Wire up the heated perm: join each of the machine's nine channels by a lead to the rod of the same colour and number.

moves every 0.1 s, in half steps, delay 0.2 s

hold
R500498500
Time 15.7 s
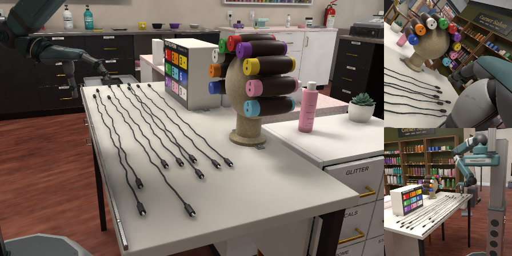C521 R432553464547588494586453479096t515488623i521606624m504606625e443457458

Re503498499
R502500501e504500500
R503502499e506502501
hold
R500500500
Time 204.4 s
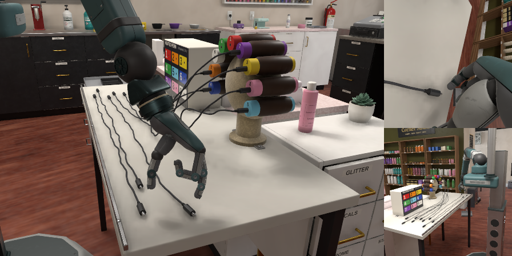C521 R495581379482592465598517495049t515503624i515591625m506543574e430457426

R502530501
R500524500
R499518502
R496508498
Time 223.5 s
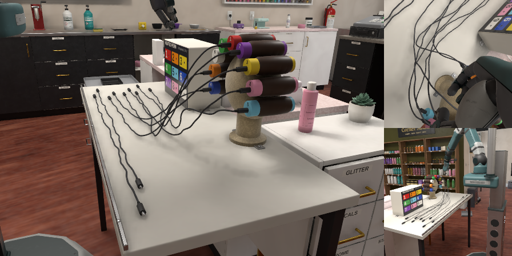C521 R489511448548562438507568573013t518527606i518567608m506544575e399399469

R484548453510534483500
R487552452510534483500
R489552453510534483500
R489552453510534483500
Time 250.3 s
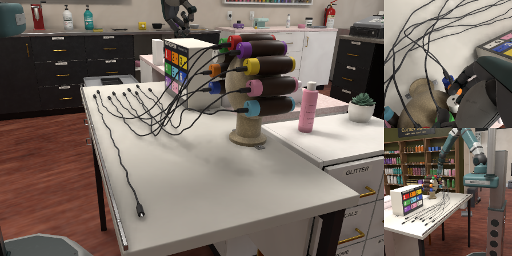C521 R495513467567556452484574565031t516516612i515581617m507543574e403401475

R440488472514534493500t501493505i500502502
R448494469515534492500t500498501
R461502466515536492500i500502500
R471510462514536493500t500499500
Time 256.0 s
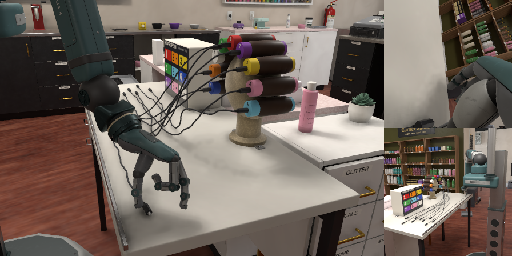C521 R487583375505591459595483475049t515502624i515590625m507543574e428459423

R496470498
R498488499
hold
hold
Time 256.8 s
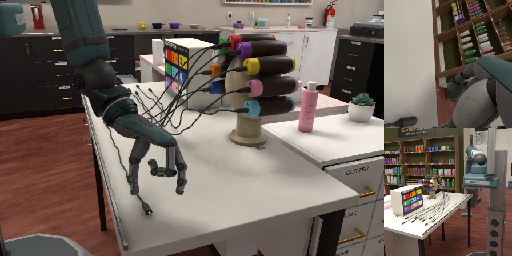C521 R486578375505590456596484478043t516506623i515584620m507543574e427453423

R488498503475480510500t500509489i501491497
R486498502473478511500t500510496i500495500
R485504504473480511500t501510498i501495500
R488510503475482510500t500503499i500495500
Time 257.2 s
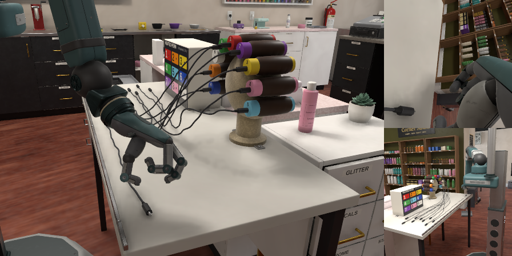C521 R484577375506582443599488493023t517519607i517572608m507543574e427453423

R488522501480484510500
R491532500483488508500t500499500
R493536501489492504500t500502500
R497532501t500503500
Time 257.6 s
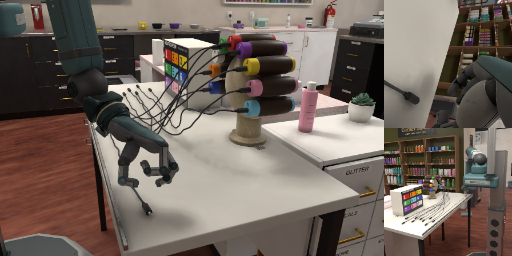C521 R482581375508573432600495506017t517523606i517567608m507543574e428457423

R500518500t500501500i500499500
R500508500500500500500t500503499i500496498m500500499
R500500500t501501500i500501500m500500501
Ri500501500
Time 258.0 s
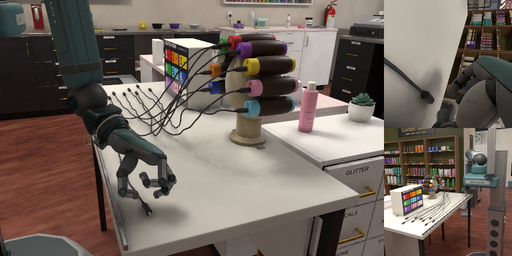C521 R481585375508571430600496507013t517526606i518565607m507543573e428461422

R500500500
R500512500i500501500
R500524500
R499532502
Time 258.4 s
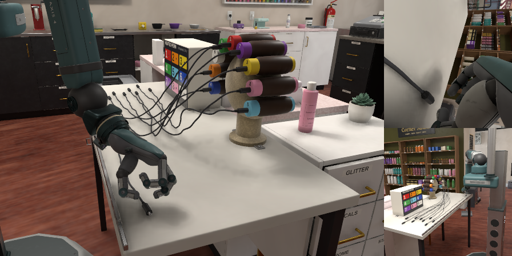C521 R481586375508571430600496507013t518526606i517567608m507543575e429462422

R499534502
R499528502
R500518500
R500508500
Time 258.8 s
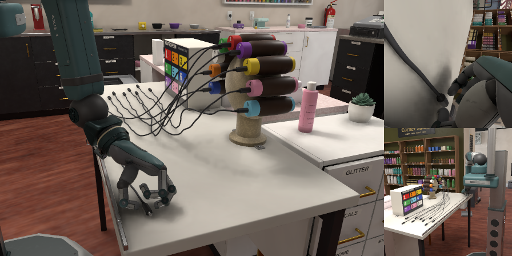C521 R481592375508571430600496507014t518526606i517567608m507543575e429468422

hold
R502506501t501500501
Rt501504501i500495500
hold
hold
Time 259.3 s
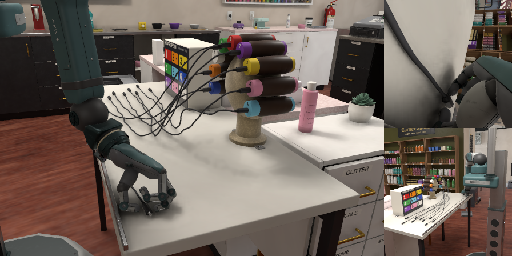C521 R481593376508571430600496507012t516527606i517567607m507543575e429469422

Rt502503500i501495500
hold
Rt502498500i501495500
Ri501495500
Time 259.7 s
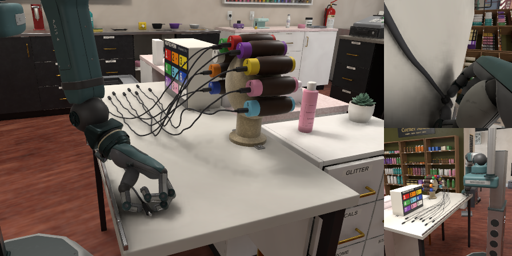C521 R482593375508571430600495507006t517531606i518562608m507543575e429469422

hold
Rt500498501i500495500
Ri500495500
Ri500495500
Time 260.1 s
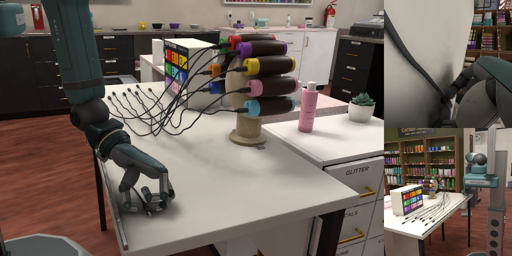C521 R482593376509571430600495507007t517529606i518559608m507543575e429469422

Ri501495500
Ri501495500
R496508500i501495500
Rt501504499i501496498m500500499
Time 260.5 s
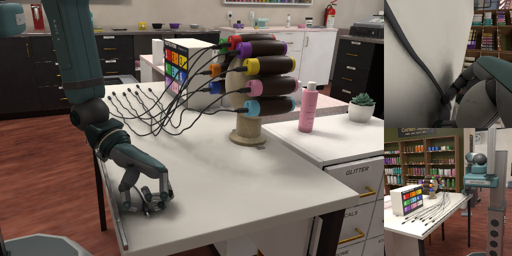C521 R482592376509571430600495507006t517528606i519556608m507543575e429469422

Rt502514494i502488492m500500497
Rt503523488i504481485
Rt503523487i505478483m500500497
R497506501t503524486i505476482m500500497
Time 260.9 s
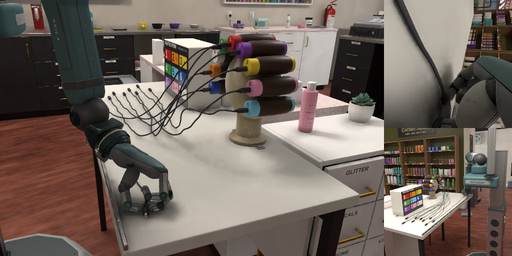C521 R482592375509571430600495507002t518532606i520556608m507543572e429469422

R498500499t503523485m500500497
R498492499i506475480m500500497
R498482499i506475479m500500497
R498470499t502522485i506476480m500500497
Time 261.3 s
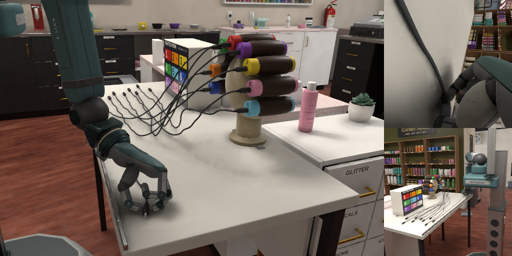C521 R481591376508571430600496507001t519533608i518556609m507543568e429468422

R498462499t501518487i505479484m500500497
R501462498t499514490i504483488m500500497
R500470500t498510493i503486491m500500497
R500480500
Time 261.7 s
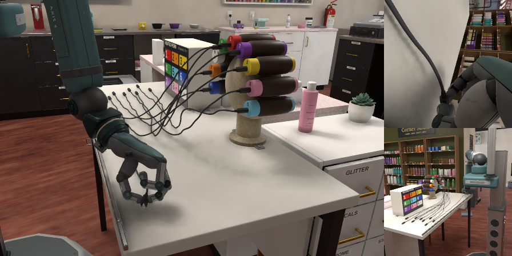C521 R481585376508571430600496507001t520533608i518555609m507543565e428461422

Rm500501498
hold
hold
hold
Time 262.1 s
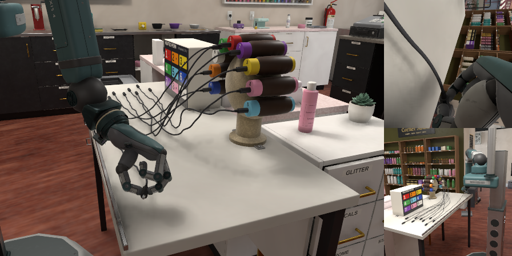C521 R481583376508571430600496507002t519533608i518555609m507544562e428459423

R499482506496496503500
R499460513494492508500
R499434522491486514500
R498418528491482515500
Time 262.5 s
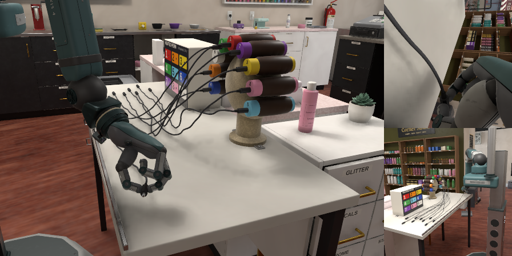C521 R481579377508570429599498510002t519533608i518555609m507544562e428455424

R500404533487480518500t498512492i503485489m500501500
R497396534486478520500t499514490i504483487
R496394536486478520500t499517488i504481485
R496394536486476520500t500519487i504479483
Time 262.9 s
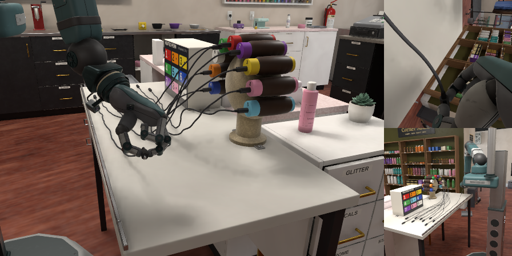C521 R481560383510565425596512523002t518533607i519555609m507545562e424437430

R498394537486476520500t501521485i505477480
R498396537485476517500t502523483i506475478
R500408547485474517500
R503420554484470519500t501523483
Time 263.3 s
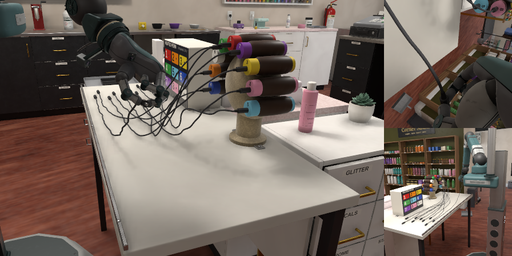C521 R481538390515559421589527537002t518533608i519555609m507545562e415418441

R507440565487468518500
R508458572486468516500
R512474578487468514500t501521484i506476479
R515486582487466514500t500519486i505478482
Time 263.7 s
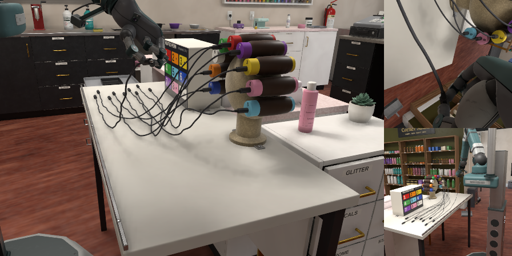C521 R483524405528552419572544554002t518533608i519556610m507545562e407407451

R516492585487466514500t500517488i505479484
R515494586488466512500t499513490i504483487m500500499
R517496587488466512500t498510493i503485490
R517496585489466510500
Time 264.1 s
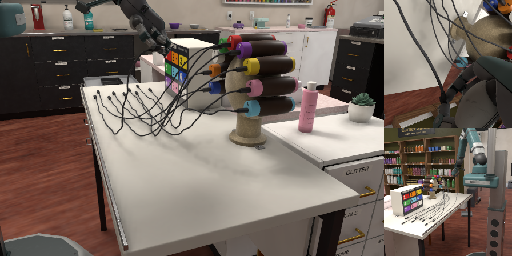C521 R486522420541549423556554563002t518533608i518556610m507545562e406404458

R517496585487464509500t499512491i504483487m500500501
R517494585487464509500t500515490i504481485
R517494585487464509500t501517488i505479483
R518494584487466509500t501519487i505477481
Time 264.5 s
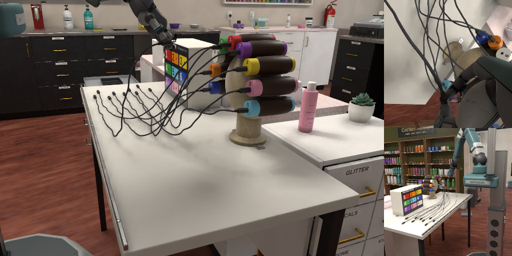C521 R490521439558545432532564569002t517533607i519556610m507545562e406403465

R518494584488464507500t502521484i506475478
R518494584488464507500t502523484i506475477
R518494584488464507500
R521498583486464507500
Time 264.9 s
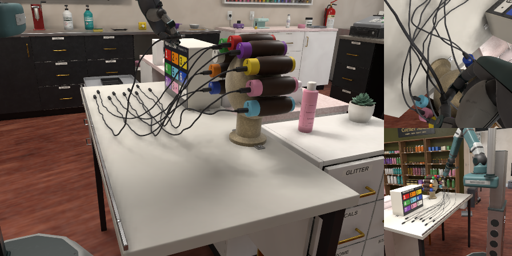C521 R495520456571543444510572568002t517533607i519556610m507545562e406403470

R526514576486464507500
R533532566485466508500
R541552548486470507500
R546566533486474507500
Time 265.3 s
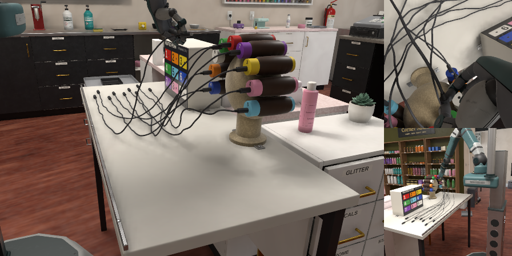C521 R500522470580542456493579561002t517533608i519556610m507545562e410405475

R544564523489480504500
R540550519492486503500
R533530515496492500500
R525516512497496501500t502521485i506475478
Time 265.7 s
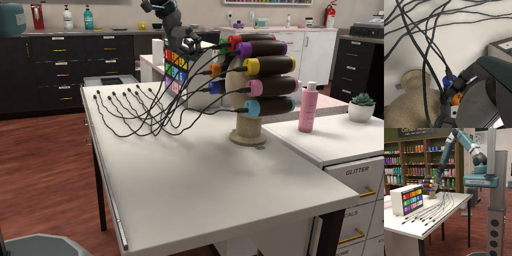C521 R509535475584541465481583553002t517533608i519556610m507545562e422415478

R514506507t501517488i505478482m500500499
R504502502500500500500t500513491i504481486m500501498
Rt499509494i503485489
Rm499500500
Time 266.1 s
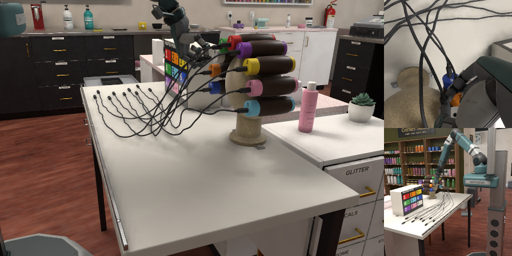C521 R513537476585541466480583552003t517533608i519556610m507546561e425418478

Rm500499501
hold
R499500502
R500500504502502501500
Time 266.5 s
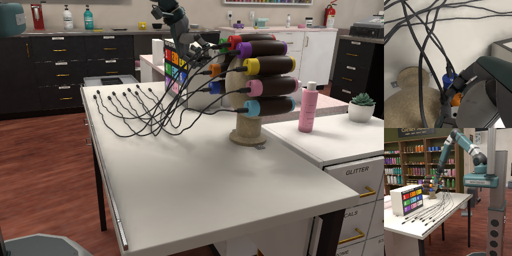C521 R513537477585541466480583552002t516533607i519556610m507545562e425418478

R500500509504502502500
R501500512504504502500
R499500511504504502500
R500500509
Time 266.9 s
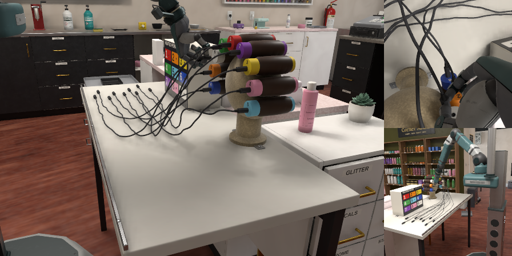C521 R513537478584543465480582553002t516533607i519556610m507545562e425418479

R501500507501502503500
R502502505
R505500504
R509500504500500500500
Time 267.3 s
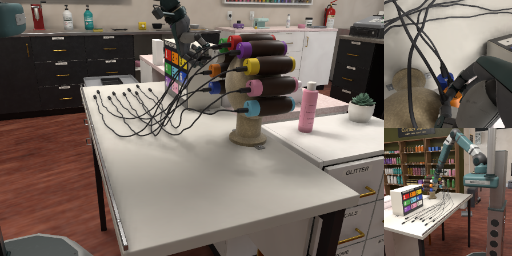C521 R513537479583544465480581555002t516533607i519556610m507545562e425419480

R511500505
R511500505502502501500
R511498505t501510494i503484488m500500501
R509500504502502501500t501513492i504482486
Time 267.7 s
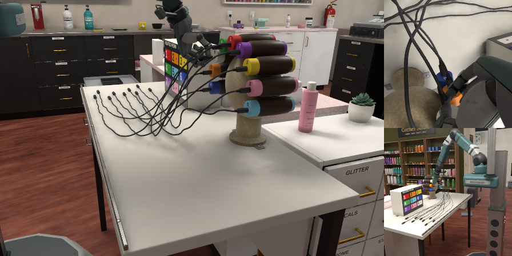C521 R514537480582545465480581556002t516533607i519556610m507545562e425419480

Rt501516490i504480484
Rt502518488i505478481
R504500500t502521486i506476479
Rt503523484i506475477
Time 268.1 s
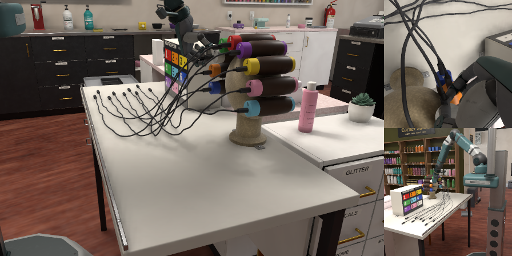C521 R515537481582545464480580556002t517533607i519555609m507545563e426420480

hold
hold
hold
hold
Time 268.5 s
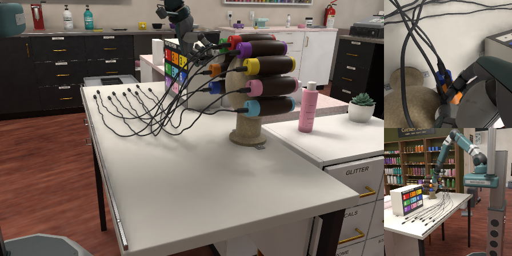C521 R515537481582545464480580556002t517533608i519555609m507545563e426420480

hold
hold
hold
hold
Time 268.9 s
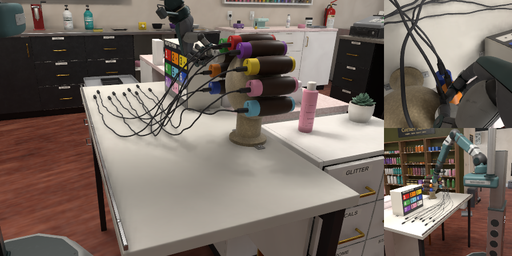C521 R515537481582545464480580556002t518533608i519555609m507545563e426420480

hold
hold
hold
hold
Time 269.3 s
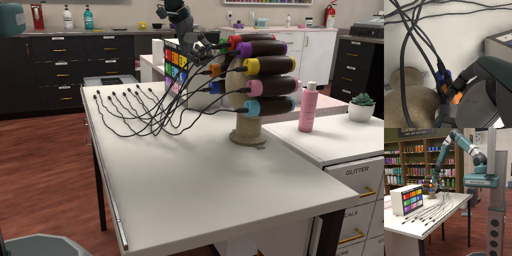C521 R515537481582545464480580556002t518533608i519555609m507545563e426420480

hold
R507500499
R509498500
R511498501
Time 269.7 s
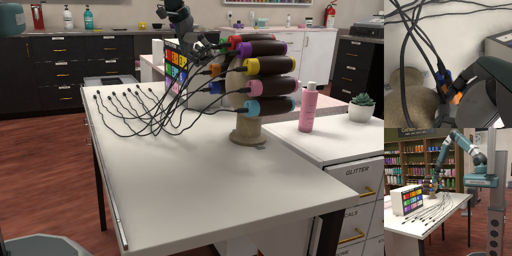C521 R515537481582545464480580556002t518533608i519555609m507545563e426420480

R514496502500500500500t501523483i506476479
R517496501
R519498502
R521498503
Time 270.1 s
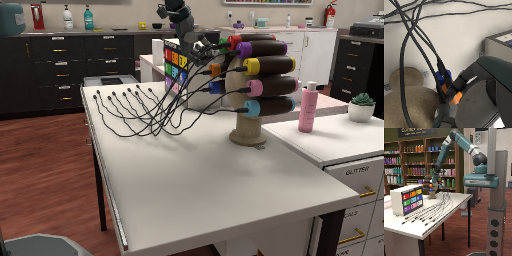C521 R516537481581546464479580556002t519533608i519555609m507545563e426420480

R521496503
Rt502524482i506476481
hold
hold
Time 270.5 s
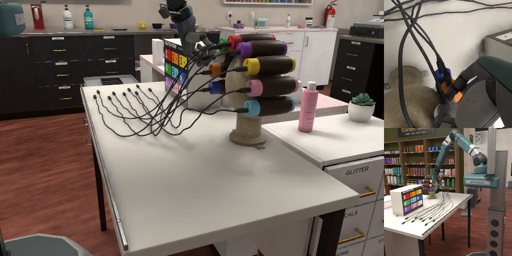C521 R516537481581546465479580556002t519533608i519555608m507545563e426420481

R509498500
R503500499t501520488i504481486
Rt500507496i501493496
Rt500499500i500501500
Rt500496500i500503500
Rt500494501i499505500
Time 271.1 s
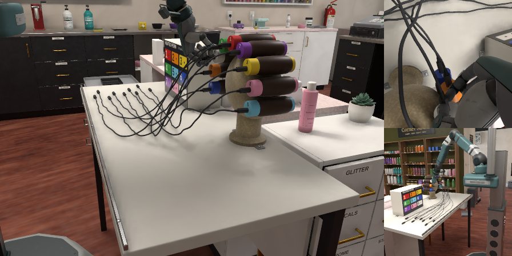C521 R516537481582546465479580556003t519532608i519556609m507545563e426420481

Rt499492499i499511499m500499505
Rt499497498i499508499m500498507
Rt499502498m500499508
Ri500501500m499500506
